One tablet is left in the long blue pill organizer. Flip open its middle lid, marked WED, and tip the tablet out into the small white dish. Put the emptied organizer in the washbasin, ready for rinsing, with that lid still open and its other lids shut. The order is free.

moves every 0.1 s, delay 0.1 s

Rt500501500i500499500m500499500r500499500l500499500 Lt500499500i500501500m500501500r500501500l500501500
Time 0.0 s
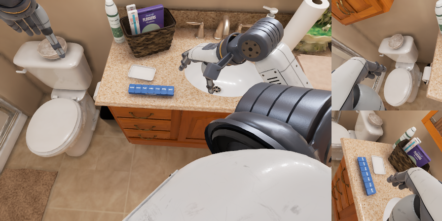C561 R520602337500600501435499576096t515488623i521606624m504606625r487607622l472604602e579586277 L425574343500600500566500425096t515512623i521394624m504394625r487393622l472396602e417546264 E459562

R498498502500501500500t500512501i500488501m500488500r500488500l500491505 L502499499503501500500t500489501i500512501m500512500r500512500l500509505
R496496506501504501500t500509501i500490501l500492504 L505498498507504499500t500488501i500514501r500512500l500508504
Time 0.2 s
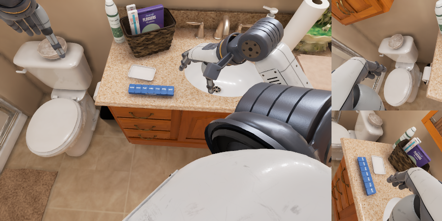C561 R520602337500600501435499576095t515492624i521601625m504603625r487603622l472602604e579585278 L425573343500600501566501425095t515508624i521399625m504397625r487397622l472398604e416546263 E459562

R493493509502506501500t500507501m500490500r500490500 L509497498511507499500t500486501i500513500m500512500r500512500
R490491512502508502500t500504500i500497500l501497502 L513496497515509498500t500487500i500512500m500512500r500512500l501511503
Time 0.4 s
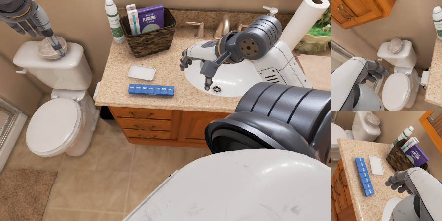C561 R518601339499600502438498579082t515498624i521595625m504594625r488595622l472594607e578586281 L427573343501600509562507422077t515499624i521409625m504406625r488406622l472406607e413549260 E459562

R489489515502509502500t500509501i500496501m500499500 L515495496518510497500t500488500i500512500m500512500r500512500l500513502
R487488517503511502500t500501500i500499500 L515495496519511497500t500489500i500505500m500512500r500512500l500511501
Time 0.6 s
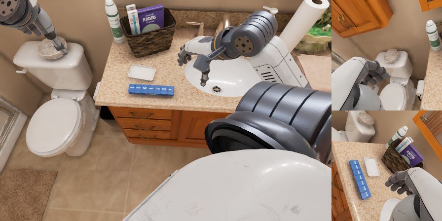C561 R516598342497600503444496583077t515501625i521593626m504593625r488593622l473594607e577585286 L430572342504597522556516419060t515491624i521417625m504415625r488414622l473414610e410553256 E459562

R485486519504512503500t500509501i500495501m500496500 L516495496519512498500t500496500i500505500m500505500r500505500l500503499
R485486520504512503500t500498500i500502500m500500499 L516496496519512498500t500497500m500504500r500504500l500501499
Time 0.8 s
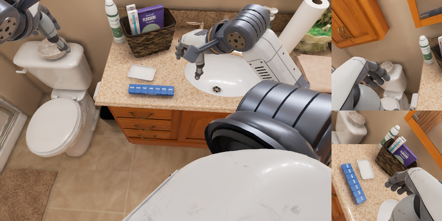C561 R513595347496600506452492587074t515503625i521592626m504592625r488593622l473594607e576585292 L434570342508593536549528417052t515486625i521419625m504420625r488420622l473419610e407558251 E459562

R485486520503512503500t500505500i500499500m500499500 L516496496520511497500i500502500m500501500
R485485520503513503500t500496499i500501499m500501500l500499501 L515496496520512497500t501488498i500506499m500505499
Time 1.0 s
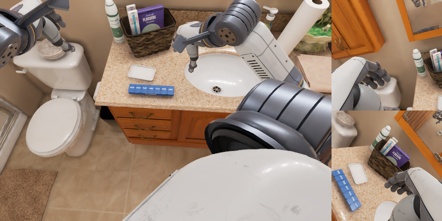C561 R509592351494599509460489591072t515505625i521592626m504592625r488593622l473594607e574583299 L437569342513586549543539419049t515485624i521421625m504421625r488421622l473420609e405563246 E459562

R485485520504513503500i500500499 L515496497520512497500t500495500i500503500m500502500
R484486520504512503500l500500501 L515496497520511497500t500501500i500499500m500501500
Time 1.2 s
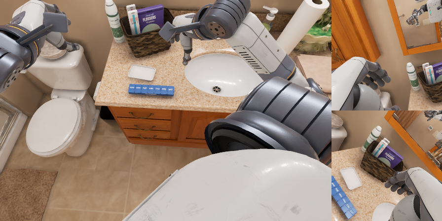C561 R506589356493599512469486594073t515503625i521591625m504592625r488593622l472594608e572580306 L441568342519578559536550422039t516479624i521425625m504424625r488422622l473420609e405569241 E459562

R484486520503512503500t500498500 L516496497520511497500m500499501
R485485520503512503500 L515496497520512498500i500498500m500499500
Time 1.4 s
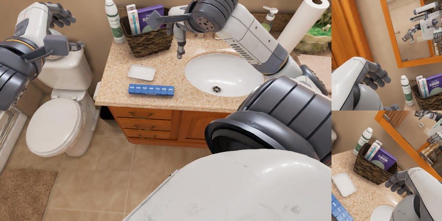C561 R502586360492599515479484596075t515502624i521592625m504592625r488593622l473593608e568576312 L445566341526568569531561427045t515482624i521422625m504423625r488422622l473420609e406574236 E459562

R486486519504512503500 L515497498519512498500
R486488517503511502500 L515497498520512497500
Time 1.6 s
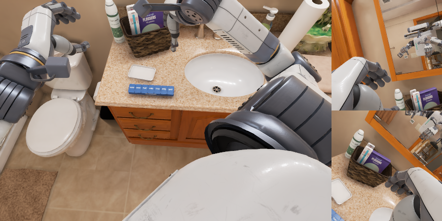C561 R499583364492598518488481597076t515501625i521592625m504592625r488593622l473593608e564574318 L448565341533557575525571434046t515483624i521422625m504423625r488422622l473420609e407579233 E459562

R488489515503509502500 L514497498519511497500t500501500
R490491512503507502500 L513498498517510498500
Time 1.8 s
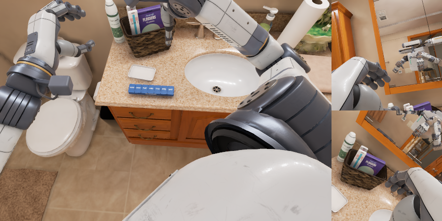C561 R497580368492598521495479598076t515501625i521592625m504592625r488593622l473593608e560574322 L451564341541545579522579443046t515484624i521422625m504422625r488422622l473420609e411584231 E459562

R492493509502506502500 L511497499514508498500
R494495507501505501500 L508498499510505499500
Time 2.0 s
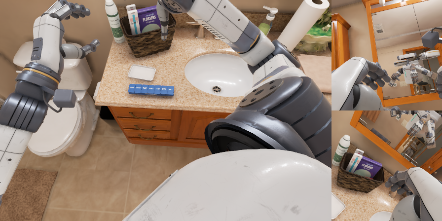C561 R495578370492597523500477597076t515501625i521592625m504592625r488593622l473593608e556574324 L454563340547536581519585451047t515484624i521422625m504422625r488422622l473420609e414588230 E459562

R496497504 L505499499505503499500
hold
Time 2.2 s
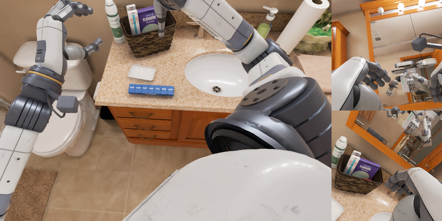C561 R494578371492597523503477597076t515501625i521592625m504592625r488593622l473593608e554574324 L455563340549532581519587454047t515484624i521422625m504422625r488422622l473420609e415589230 E459562

hold
hold
R500501500 L500501501
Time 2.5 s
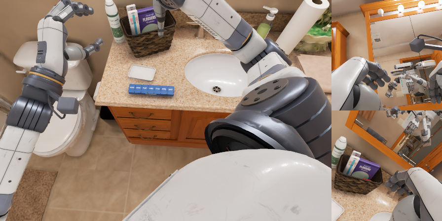C561 R494578371492597523502477597076t515501625i521592625m504592625r488593622l473593608e554574325 L455563340549532581519587454047t515484624i521422625m504422625r488422622l473420609e415589230 E459562

R500504501e501503500 L500504501e500504500
R500508501e501507501 L500508500e499508500
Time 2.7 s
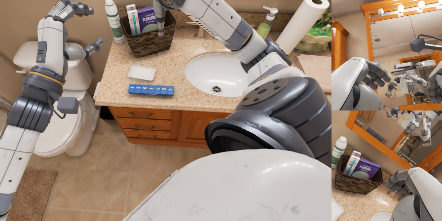C561 R494578371492597523502477597076t515501625i521592625m504592625r488593622l473593608e554574324 L456563340549532581519587454047t515484624i521422625m504422625r488422622l473420609e416589230 E459562

R500512500e500512501 L500512500e499512500
R500515500e500516500 L500515500501500500500e500516500
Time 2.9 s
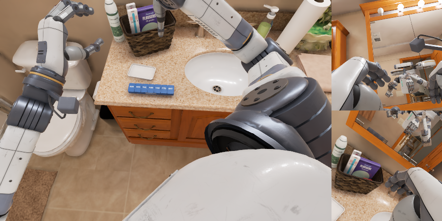C561 R494578371492597523502477597076t515501625i521592625m504592625r488593622l473593608e554573325 L456563340549532581519587454047t515484624i521422625m504422625r488422622l473420609e415589230 E459562

R500519500e500519500 L500519500e500519500
R500523500e501522499 L500524500e501522499
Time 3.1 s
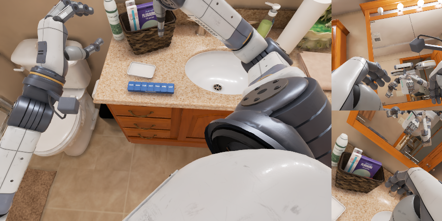C561 R494578371492597523502477597076t515501625i521592625m504592625r488593622l473593608e554574325 L456563340549531581519587455047t515484624i521422625m504422625r488422622l473420609e415589230 E459562

R500526500e502523498 L500527500e502524498
R500524500e502522498 L500524500e502522499
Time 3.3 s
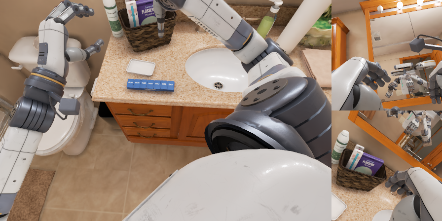C561 R494579371492597523502477597076t515501625i521592625m504592625r488593622l473593608e555574324 L456565340549531581519587455047t515484624i521422625m504422625r488422622l473420609e416590230 E459562

R500521500e501521499 L500521500e501520500
R500518500e500519500 L500518500e499519500
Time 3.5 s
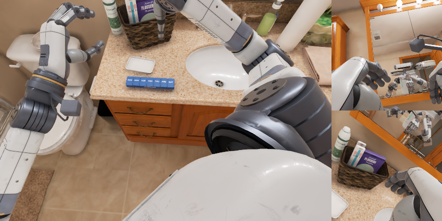C561 R494580371492597523502477597076t515501625i521592625m504592625r488593622l473593608e555574324 L455565340549531581519587455047t515484624i521422625m504422625r488422622l473420609e416590230 E459562

R500518500e500519501 L500518500e499519500
R500520500e500520500 L500520500e500520500
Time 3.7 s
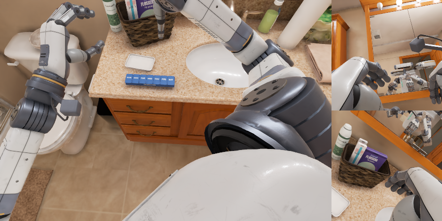C561 R494579371492597523502477597076t515501625i521592625m504592625r488593622l473593608e555574324 L456565340549531581519587455047t515484624i521422625m504422625r488422622l473420609e416590230 E459562

R500520500e500520500 L500520500e500520500
R500520500e500520500 L500520500e500520500
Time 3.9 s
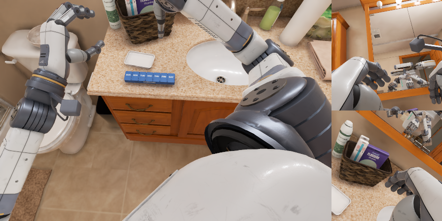C561 R494579371492597523502477597076t515501625i521592625m504592625r488593622l473593608e555574324 L456565340549531581519587455047t515484624i521422625m504422625r488422622l473420609e416590230 E459562

R500520500e500521500 L500520500e500520500
R500519500e500520500 L500519500e500519500
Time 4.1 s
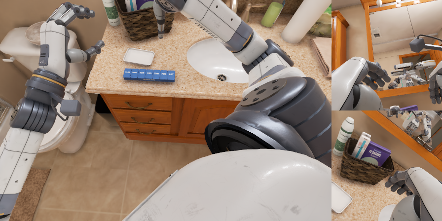C561 R494579371492597523502477597076t515501625i521592625m504592625r488593622l473593608e555574324 L456565340549531581519587455047t515484624i521422625m504422625r488422622l473420609e416590230 E459562

R500519500e500519500 L500519500e500519500
R500519500e500519500 L500519500e499519500
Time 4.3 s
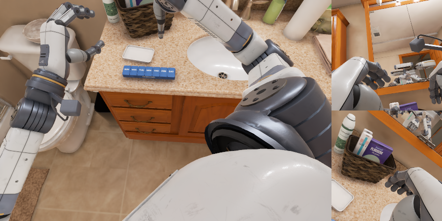C561 R494579371492597523502477597076t515501625i521592625m504592625r488593622l473593608e555574324 L456565340549531581519587455047t515484624i521422625m504422625r488422622l473420609e416590230 E459562

R500519500e500520500 L500519500e499520500
R500520500e501520500 L500521500e500520500
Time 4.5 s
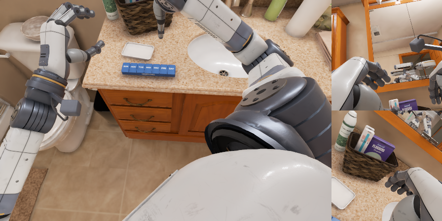C561 R494579371492597523502477597076t515501625i521592625m504592625r488593622l473593608e555574324 L456565340549531581519587455047t515484624i521422625m504422625r488422622l473420609e416590230 E459562

R500521500e501520500 L500521500e500520500
R500520500e500520500 L500520500e500520500
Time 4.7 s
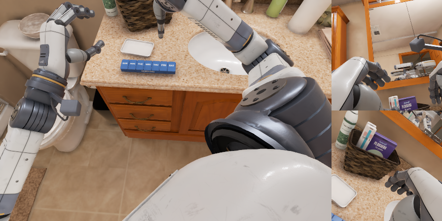C561 R494580371492597523502477597076t515501625i521592625m504592625r488593622l473593608e555574324 L456565340549531581519587455047t515484624i521422625m504422625r488422622l473420609e416590230 E459562

R500519500e500520500 L500519500e500520500
R500520500e500520500 L500520500e500520500
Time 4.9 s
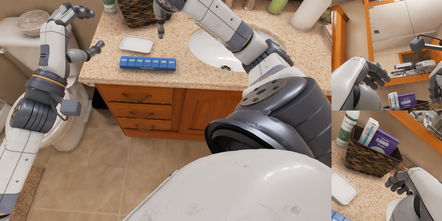C561 R494579371492597523502477597076t515501625i521592625m504592625r488593622l473593608e555574324 L456565340549531581519587455047t515484624i521422625m504422625r488422622l473420609e416590230 E459562

R500520500e500520500 L500519500e499520500
R500520500e500521500 L500520500e499520500
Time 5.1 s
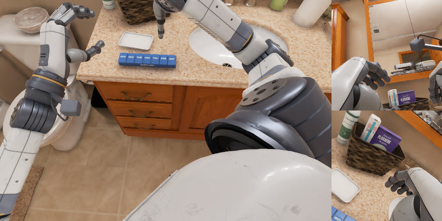C561 R494579371492597523502477597076t515501625i521592625m504592625r488593622l473593608e555574324 L456565340549531581519587455047t515484624i521422625m504422625r488422622l473420609e416590230 E459562

R500520500e500520500 L500520500e500520500
R500520500e500520500 L500521500e500520500
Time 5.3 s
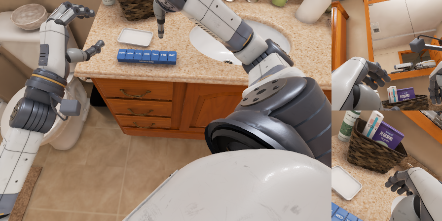C561 R494579371492597523502477597076t515501625i521592625m504592625r488593622l473593608e555574324 L456565340549531581519587455047t515484624i521422625m504422625r488422622l473420609e416590230 E459562

R500520500e500520500 L500520500e500520500
R500520500e500520500 L500520500e500520500
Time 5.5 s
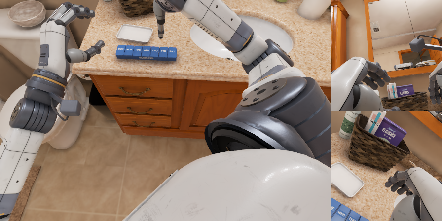C561 R494579371492597523502477597076t515501625i521592625m504592625r488593622l473593608e555574324 L456565340549531581519587455047t515484624i521422625m504422625r488422622l473420609e416590230 E459562

R500520500e500520500 L500519500e500520500
R500520500e500520500 L500520500e500520500
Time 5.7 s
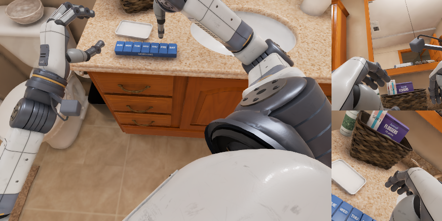C561 R494579371492597523502477597076t515501625i521592625m504592625r488593622l473593608e555574324 L456565340549531581519587455047t515484624i521422625m504422625r488422622l473420609e416590230 E459562

R500519500e500520500 L500519500e500520500
R500519500e500520500 L500520500e500520500
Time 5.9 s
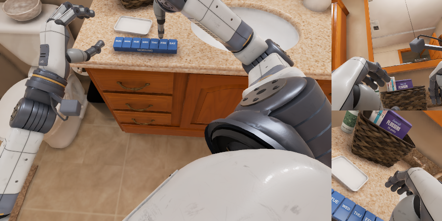C561 R494579371492597523502477597076t515501625i521592625m504592625r488593622l473593608e555574324 L456565340549531581519587455047t515484624i521422625m504422625r488422622l473420609e416590230 E459562

R500518500e499520501 L500518500e499519501
R500515500e498519502 L500515500e497518502
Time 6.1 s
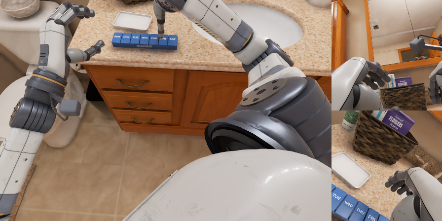C561 R494579371492597523502477597076t515501625i521592625m504592625r488593622l473593608e554574324 L456564340549531581519587455047t515484624i521422625m504422625r488422622l473420609e416590230 E459562

R500511500e498514502 L500511500e497513502
R500507500e500508501 L500507500e499507501
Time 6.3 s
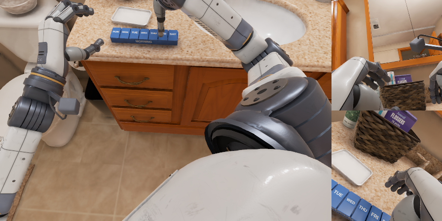C561 R494577371492597523502477597076t515501625i521592625m504592625r488593622l473593608e554573325 L456563340549531581519587455047t515484624i521422625m504422625r488422622l473420609e415589230 E459562

Le500503500
hold
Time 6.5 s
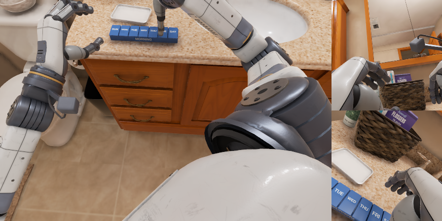C561 R494577371492597523502477597076t515501625i521592625m504592625r488593622l473593608e554573325 L456563340549531581519587455047t515484624i521422625m504422625r488422622l473420609e415589230 E459562

hold
R500509497500501501500t500504500i500494500m500495500r500496500l500495501
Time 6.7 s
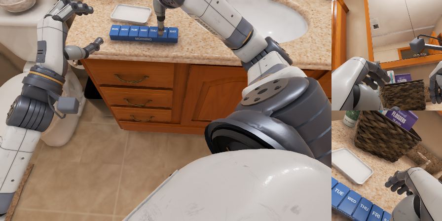C561 R494577371492597523502477597076t515501625i521592625m504592625r488593622l473593608e554573325 L455563340549531581519587455047t515484624i521422625m504422625r488422622l473420609e415589230 E459562

R501518494
R501522496t500504500i500494500m500495500r500496500l500495501
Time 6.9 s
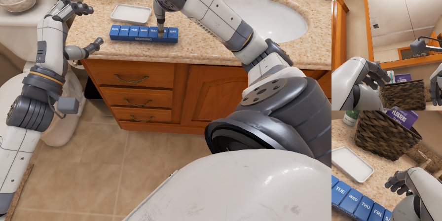C561 R494581370491597523503477597069t515504625i521587625m504588625r488590622l473586610e555575323 L455563340549531581519587455047t515484624i521422625m504422625r488422622l473420609e415589230 E459562

R500521500501500500500t500504500i500494500m500495500r500495500l499500499
R500517502t500504500i500494500m500495500l499502499
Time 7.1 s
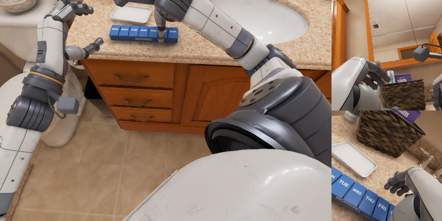C561 R494586370491597524503476597064t515506625i521584625m504586625r488588622l474583611e557577321 L455563340549531581519587455047t515484624i521422625m504422625r488422622l473420609e415589230 E459562

R500512503t500504500i500495500m500495500r500495500l499503498
R500506502t500504500i500495500m500495500r500495500l499503498
